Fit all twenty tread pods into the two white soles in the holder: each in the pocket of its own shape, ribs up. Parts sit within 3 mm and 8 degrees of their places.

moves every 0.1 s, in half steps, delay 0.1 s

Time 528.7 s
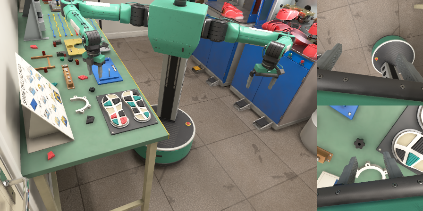C539 R426683528500600500591500458052e379621608 L647667502500600500400500497110e698631577

R419528600500538500500
R419554598502538500500
R425572591502536500500
R438580577502530500500
R456568554500520502500
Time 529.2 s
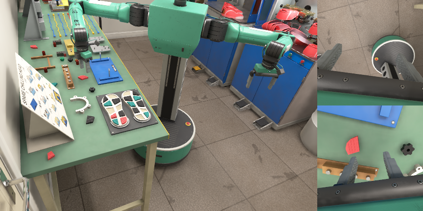C539 R405693553500600500571500429052e380627642 L647667502500600500400500497110e698631577

R476540530500510502500
R491518513500504500500
R499504504500502500500
R500500502
hold
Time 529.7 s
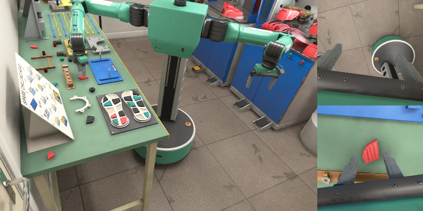C539 R399704561500600500563500422052e382628650 L647667502500600500400500497110e698631577

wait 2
R502498500
hold
R502498500
R502498500
hold
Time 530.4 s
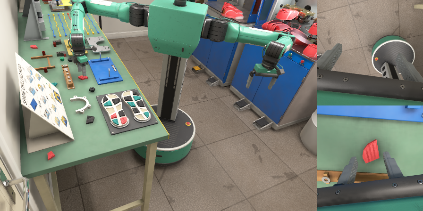C539 R399704561500600500563500422052e382628650 L647667502500600500400500497110e698631577

hold
R500512502
R500526502500498500500
R500532502
R500528500
R500518502
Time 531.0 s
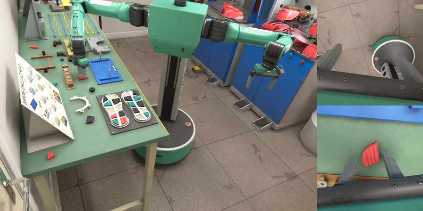C539 R399708561500600500564500423052e382628648 L647667502500600500400500497110e698631577

R500508502
hold
hold
R502498502500500500473
hold
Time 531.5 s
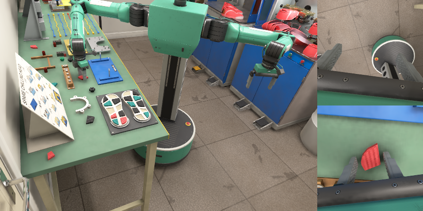C539 R399711561500600500564500423052e381628647 L647667502500600500400500497110e698631577

hold
hold
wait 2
R500492502
R500480502
R502456500
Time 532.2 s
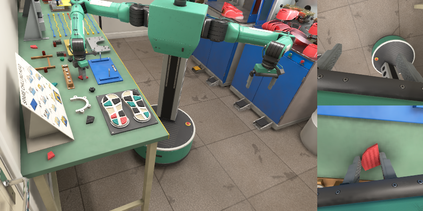C539 R399711561500600501564500423037e382628648 L647667502500600500400500497110e698631577

R504432499
R512412492500502500500
R522404482500504500500
R546412462500506500500
R569430440500510500500
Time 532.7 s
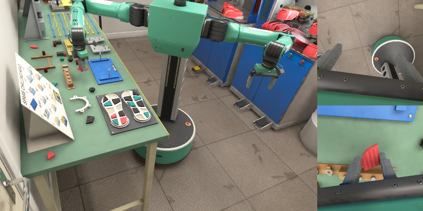C539 R401692559500600500562500422037e382627649 L647667502500600500400500497110e698631577

R584458427502512500500e480478388 Le502500498
R591480420502512498500e487468373
R592492418500512500500e493470370
R593498421498512500500
R595504421498514500500
